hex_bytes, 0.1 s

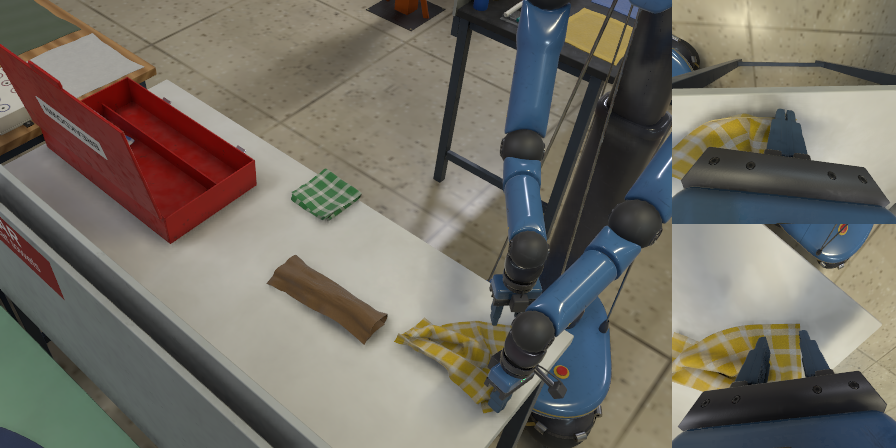R 408 1258 931, 0 100 0, 100 0 4, 42. L 360 1279 732, -12 99 -9, -77 -15 -62, 2. Base. Camera 1305, 2 72 69, 100 -3 0

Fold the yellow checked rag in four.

7FB7F685A7FA7FB8778C4800800800800800800FC7800800800
